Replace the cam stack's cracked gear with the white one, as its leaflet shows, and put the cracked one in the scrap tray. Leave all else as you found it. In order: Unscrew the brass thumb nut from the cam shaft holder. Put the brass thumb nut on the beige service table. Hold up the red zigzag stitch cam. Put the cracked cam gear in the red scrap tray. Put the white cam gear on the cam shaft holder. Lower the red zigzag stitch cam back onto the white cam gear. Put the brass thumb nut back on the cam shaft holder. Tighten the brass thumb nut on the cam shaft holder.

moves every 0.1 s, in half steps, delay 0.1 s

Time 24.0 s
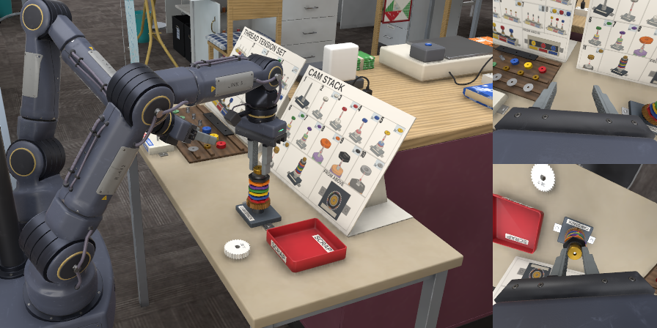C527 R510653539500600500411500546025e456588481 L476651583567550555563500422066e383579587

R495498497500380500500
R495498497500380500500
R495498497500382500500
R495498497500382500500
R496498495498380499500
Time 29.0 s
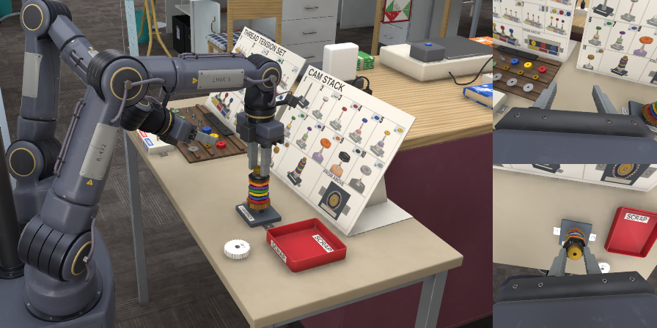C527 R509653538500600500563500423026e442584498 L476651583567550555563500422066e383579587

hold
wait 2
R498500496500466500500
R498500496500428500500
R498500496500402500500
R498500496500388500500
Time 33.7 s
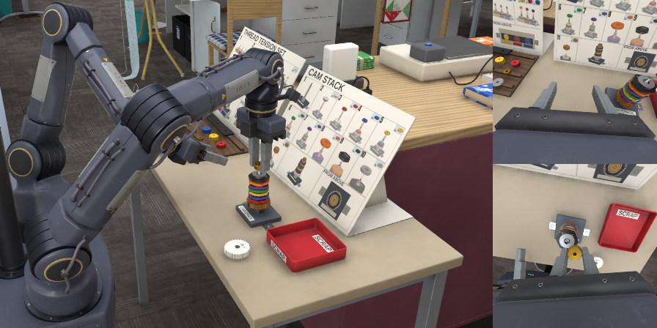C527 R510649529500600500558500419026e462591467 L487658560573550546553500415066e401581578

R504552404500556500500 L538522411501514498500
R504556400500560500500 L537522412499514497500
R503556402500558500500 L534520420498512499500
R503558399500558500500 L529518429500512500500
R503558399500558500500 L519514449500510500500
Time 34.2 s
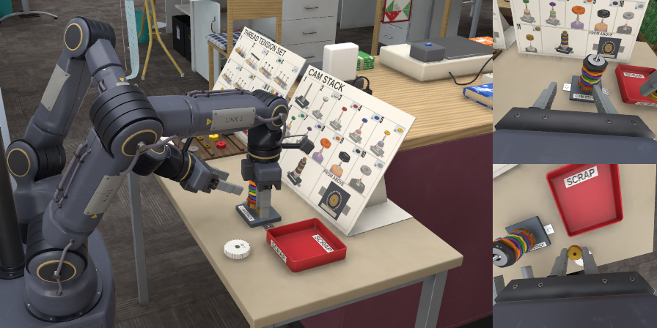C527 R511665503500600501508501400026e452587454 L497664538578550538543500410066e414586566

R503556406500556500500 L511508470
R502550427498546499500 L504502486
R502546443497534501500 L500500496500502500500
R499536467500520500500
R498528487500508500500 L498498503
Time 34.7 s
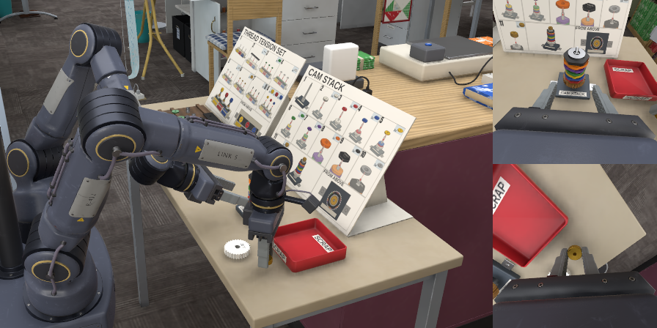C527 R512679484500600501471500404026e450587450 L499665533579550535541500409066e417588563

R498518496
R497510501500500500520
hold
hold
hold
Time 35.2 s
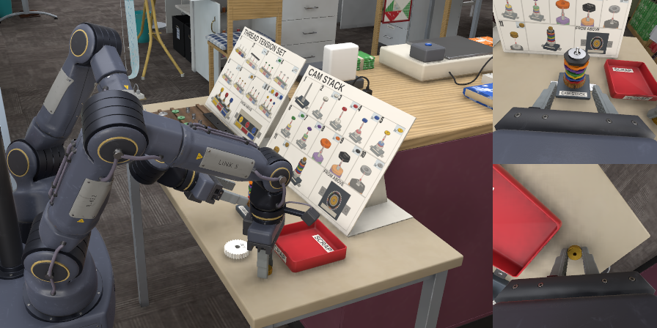C527 R512682484500600501470500405028e451588450 L499665533579550535541500409066e416588563

hold
hold
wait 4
R498498503 L496498502
hold
hold
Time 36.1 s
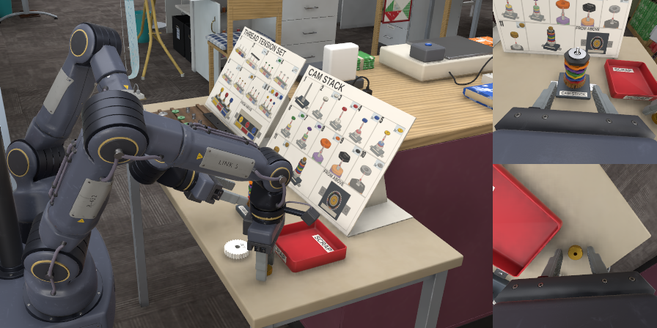C527 R512682484500600501470500405046e451588450 L498665533579550535541500409066e416588564

hold
L502500504
L509502508
L519504511
L525506513498500499500
L533506515
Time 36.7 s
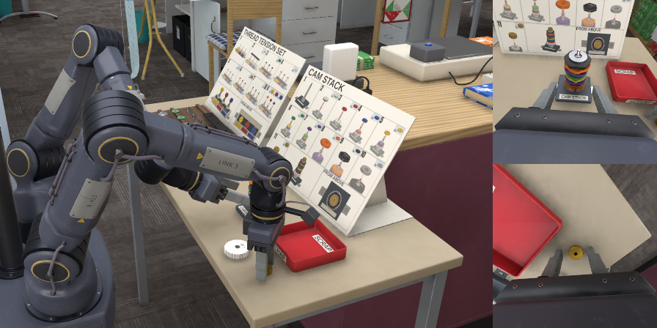C527 R512682484500600501470500405046e451588450 L502666535579550535541500409066e418589564

L537508520
L534508518
L528506515500500500491
L522504511
L512502507
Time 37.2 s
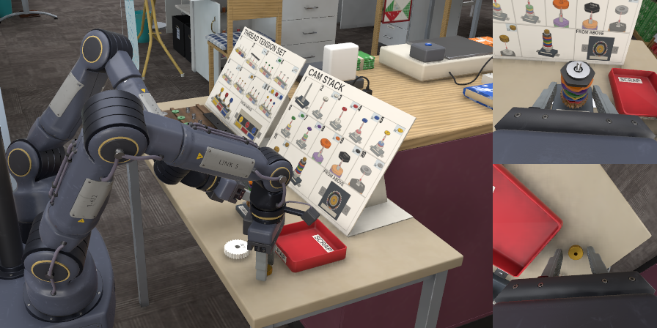C527 R512682484500600501470500405046e451588450 L511668539579550535541500409066e423592565

L504500505
L499498502
hold
L497498501500500500460
L497498501500500500460
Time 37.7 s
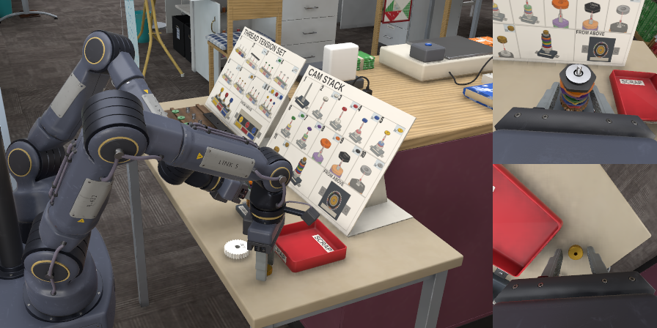C527 R512682484500600501470500405046e451588450 L512668540579550535541500409048e423592565

L497498501501500498490
L497498501501500498490
L497498501500500500490
hold
hold
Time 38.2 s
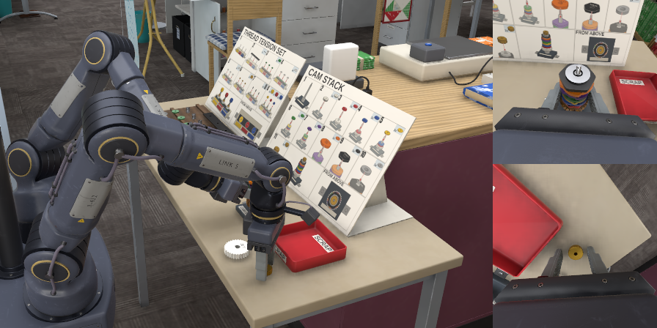C527 R512682484500600501470500405046e451588450 L512668540579550535541500409047e423592565

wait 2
R497498501498500499500 L497496501
L497490501
L497482501
L497476501
L497472501
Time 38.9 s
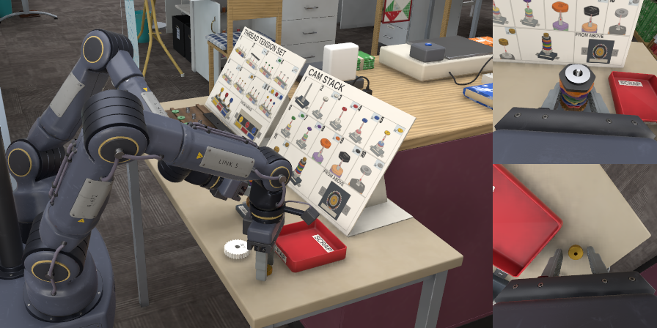C527 R512682484500600500470500405046e451588450 L512666540579550535541500409047e422591566

L497466501
L497464501
L496464502
L496466502
L496468502
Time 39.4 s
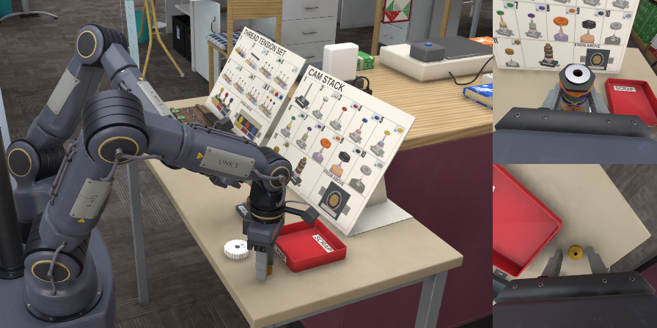C527 R512682484500600500470500405046e451588450 L512657540579550535541500409047e418589567

L497474501
L497474501
R497490501 L497478501
R497480501 L497480501
R498462503 L497476501
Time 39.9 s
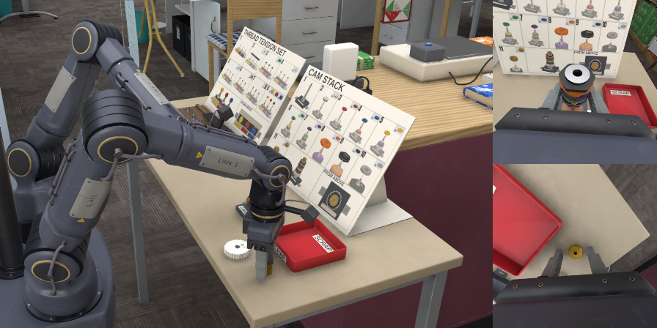C527 R512680484500600500470500405046e450587450 L512651540579550536541500409047e416587568

R496448507501500498530 L496474502
R498434520499500495500 L492470505
R495430535497500493500 L488470509500498500500
R496426553496500488500 L476474516500496500500
R496426565495500485500 L465478523500496500500
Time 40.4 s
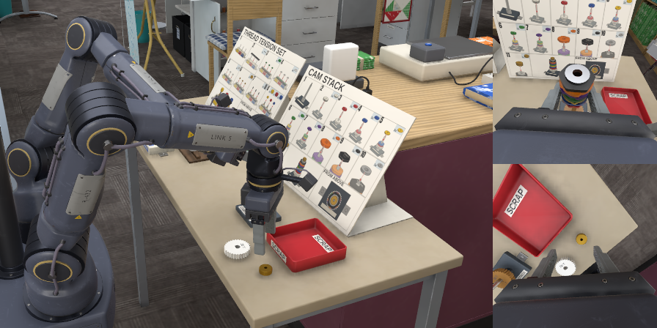C527 R512663491506600498470500405076e445585451 L510644541578550537542500409047e411585570

R495426574494500482500 L449484535499494497500
R495434581494500482500 L438492544500492500500
R494450587494500482500 L431496549500492500500
R495470590495500481500 L431498549500490500500
R494484595495500478500 L430498551500490500500
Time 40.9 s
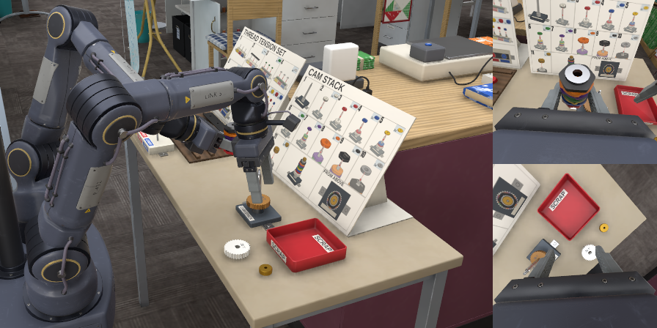C527 R511648513522597493470500405076e447584458 L494642553576550541548500412047e398580578

R496494600493500477500 L428498550500490500500
R494498599493500477500 L428498550500490500500
R494496583495500481500 L434500547500492500500
R495496558497500486500 L443500540500492500500
R497498536498500492500 L453498532502494501500
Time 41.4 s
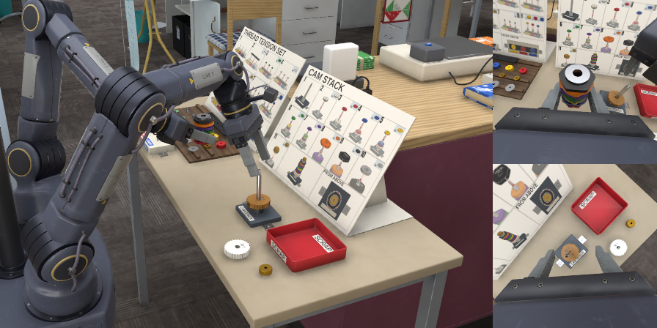C527 R510647535538592488470500405076e453585471 L478642564574549546554499416047e385578584

R498500515 L467498520501496503500
L478498513
L490498505500498500500
hold
hold
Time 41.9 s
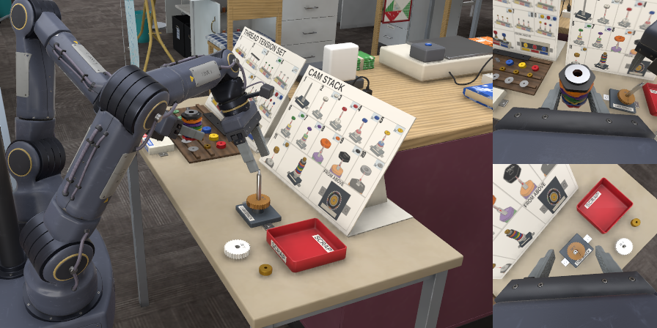C527 R510647538540591487470500405076e454586475 L472642569571550549556500417047e377578586

hold
hold
hold
R499498497
L499498497
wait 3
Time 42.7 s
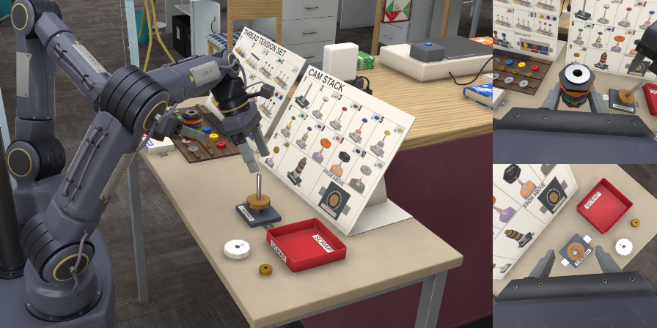C527 R510647538540591487470500405076e454586475 L472642569572550549556500417047e378578586

R498510499
R498526499
R498548499
R498564499
R498576499
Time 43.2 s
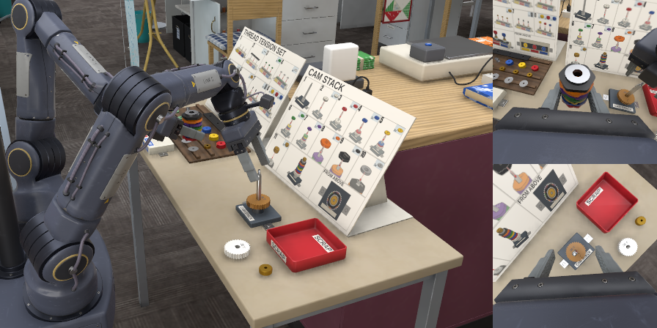C527 R510657538540591487470500405076e456587476 L472642569572550549556500417047e378578586

R498578499
R498564499500498500500
R498548499500498500489
R498530499
R498514499
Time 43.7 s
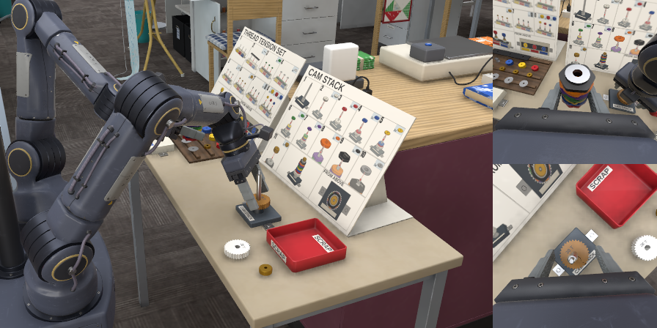C527 R510673538540591487470500405076e459590478 L472642569572550549556500417047e378578586

R498506499
hold
hold
R497498501501500498460
R497498501501500498460
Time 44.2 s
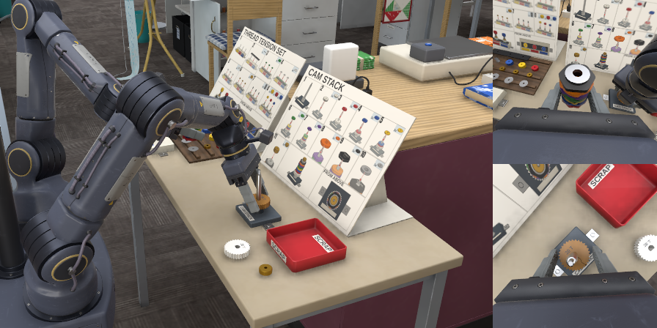C527 R510674538540591488470500404055e460590478 L472642569572550549556500417047e378578586

R498498499500500500490
R498498499500500500490
R498498499500500500490
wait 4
R498488499
R498476499
R497458498
R497444498
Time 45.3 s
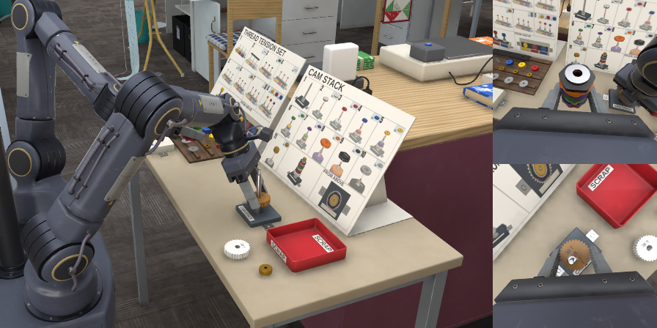C527 R510670538540591488471500404054e458589477 L472642569572550549556500417047e378578586

R498432499
R498428499
R498424499
R498430499
R502440492
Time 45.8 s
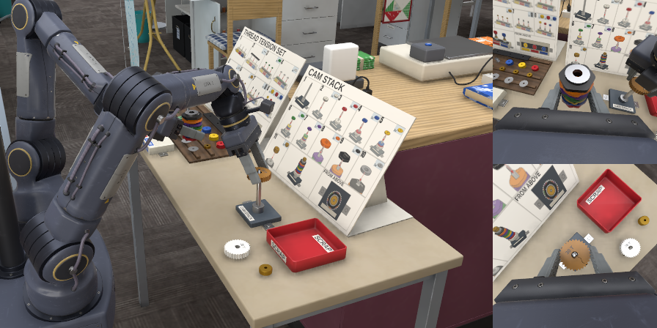C527 R510654538540591488470500404054e455586475 L472642569572550549556500417047e378578586

R510454483
R523486465
R538520446
R550546429
R555560424
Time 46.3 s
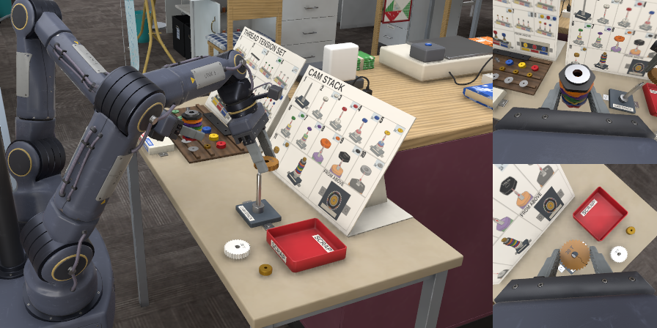C527 R517648529540591488470500404054e453586469 L472642569572550549556500417047e378578586

R556564422
R557566420
R552560426
R544552435
R532536454
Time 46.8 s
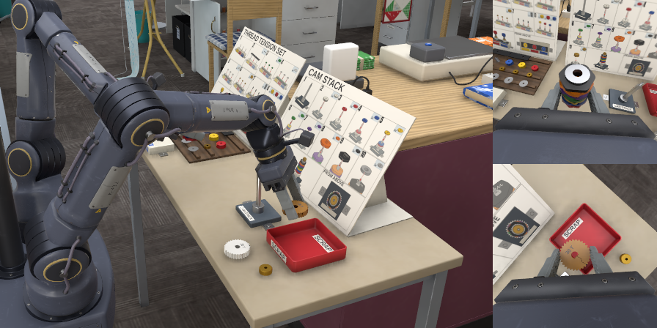C527 R532666509540591488470500404054e457588462 L472642568572550549556500417047e378578586

R519522472
R507508488
hold
hold
hold
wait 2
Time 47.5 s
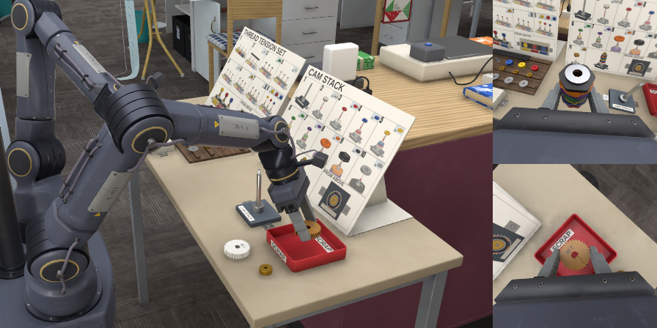C527 R536670503541591488470500404054e458589461 L472642568572550549556500417047e378578586

hold
R496498502
hold
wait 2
R498510499
R498522499
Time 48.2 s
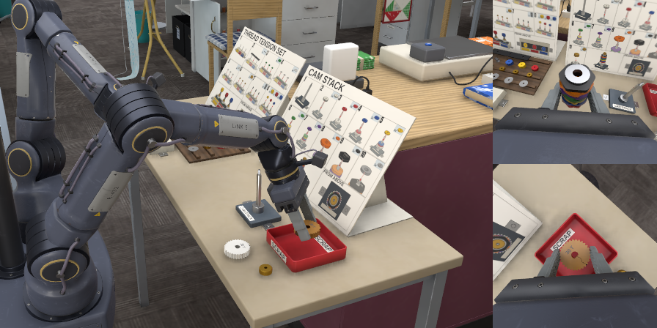C527 R536671504540591488471500404054e458589461 L472642568572550549556500417047e378578586

R497536501500502500500
R496542502
R496534502
R497518501500500500514
R498506499
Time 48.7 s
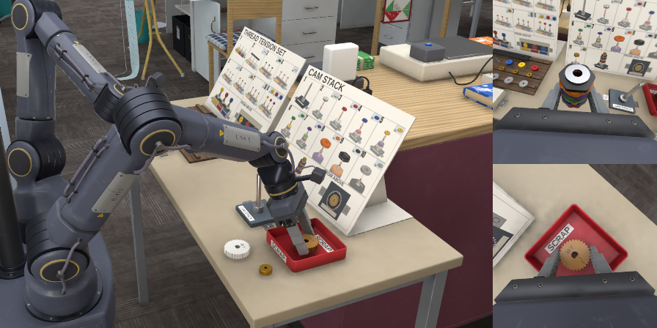C527 R536680504540591487470500405054e461591463 L472642568572550549556500417047e378578586

hold
hold
hold
hold
hold
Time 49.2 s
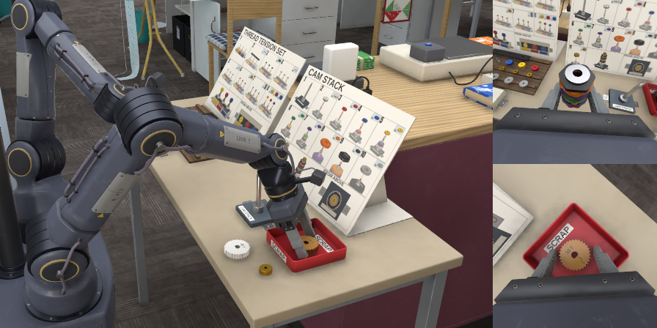C527 R536680504540591487470500405068e461591463 L472642568572550549556500417047e378578586

hold
R498490499
R498478499
R497462501
R496450502
R488448500
R473456498500498500507
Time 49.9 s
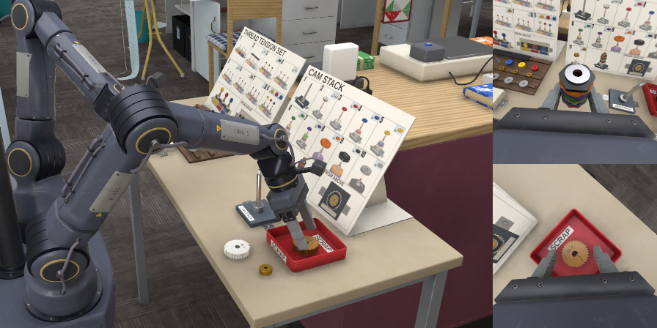C527 R535672504540591487470500405068e457589461 L472642568572550549556500417047e378578586

R448476494
R422496493
R402514492
R393524492
R398526490
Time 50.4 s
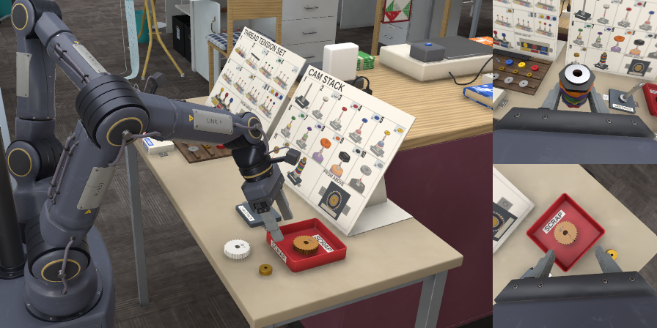C527 R517670502541591488471500404075e444583456 L472642568571550549556500417047e378578586

R409524492
R434518493
R460510497
R482504499
hold
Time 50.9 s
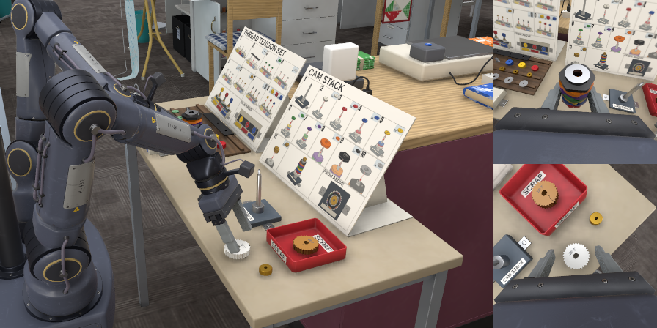C527 R499675500541591488471500404075e436581453 L472642569572550549556500417047e378578586

hold
hold
R497504501
R497512501498502499500
R497520501
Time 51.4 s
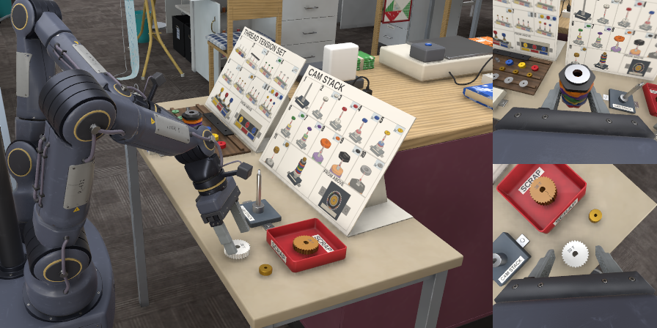C527 R499676500540591487470500405075e438581453 L472642568572550549556500417047e378578586

R497524501500500500490
R498522499
R498514499
hold
hold
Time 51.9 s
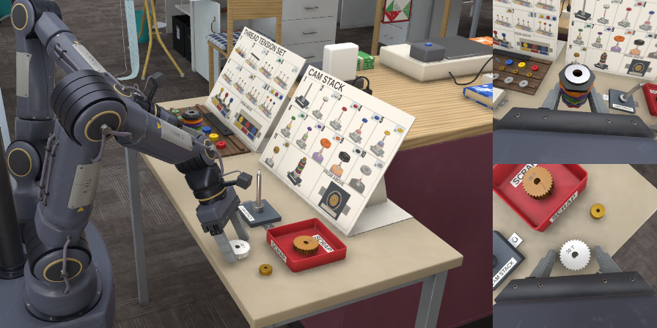C527 R499681501540591487470500405065e440582455 L472642568572550549556500417047e378578586

R498498499500500500460
R498498499500500500460
R497498501500500500490
R497498501500500500490
R497500501500500500490
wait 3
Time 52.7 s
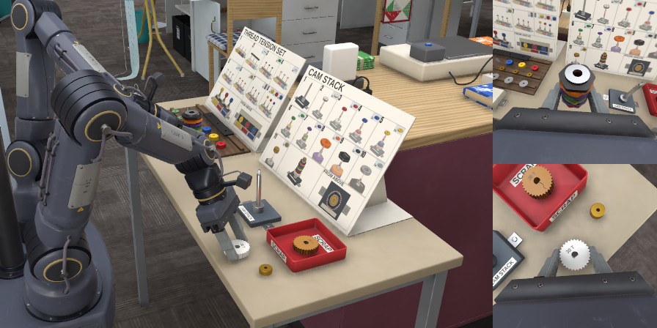C527 R499681501540591487470500405054e440582455 L472642568572550549556500417047e378578586

hold
R498492499
R498482499
R499462502
R500444504
R500422507
R501406510
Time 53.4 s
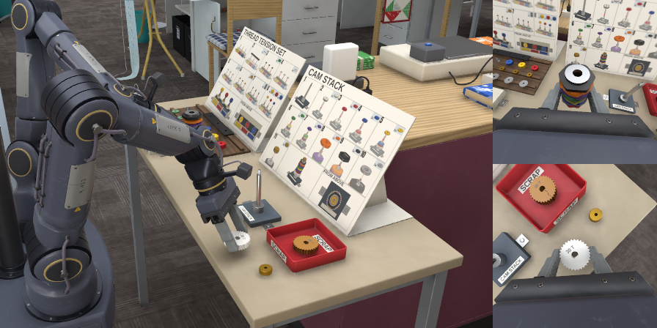C527 R499672501540591487470500405054e435581452 L472642568572550549556500417047e378578586

R503394518500498500500
R507396527
R515416549500496500500
R522442572500494500500
R529472595498492499500
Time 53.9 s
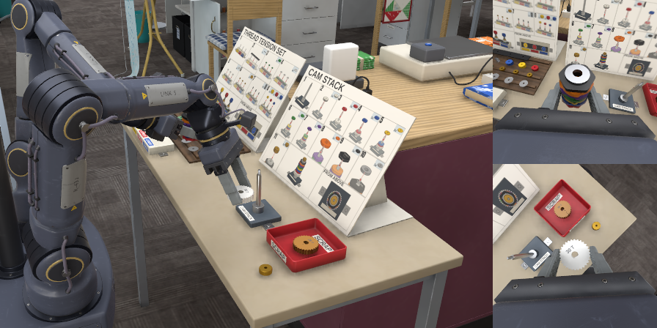C527 R501647510540591488472500404054e436581454 L472642568572550549556500417047e378578586

R534492610499492497500
R531506603501492498500e575522569
R525512590501494498500
R516512559501496498500
R509510536
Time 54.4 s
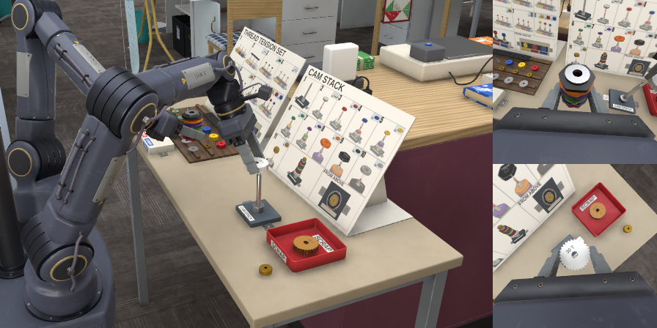C527 R510647535541591490478499402054e453586471 L472642569572550549556500417047e378578586

R502504513
R501500503
hold
R498500499
hold
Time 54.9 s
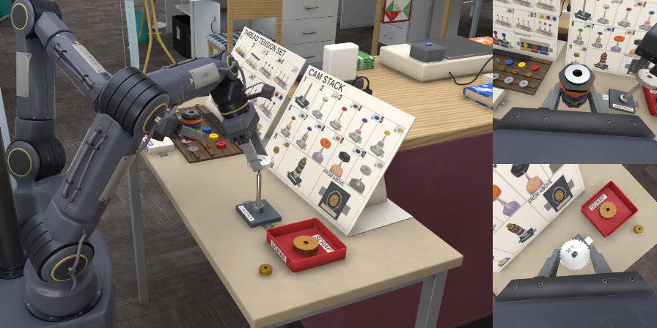C527 R510648538541591491479500402054e454586473 L472642569572550549556500417047e378578586

R498502499
R499506497
R499516497
R498522499500498500500
R498526499
R498528499
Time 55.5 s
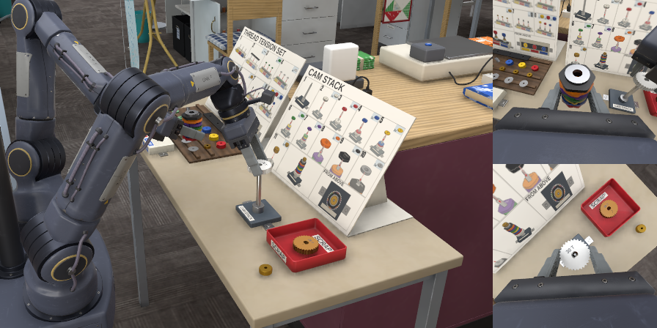C527 R511652538542591491480500402054e455587473 L472642569572550549556500417047e378578586

R498538499
R498550499
R498558499
R498562499
R498554499
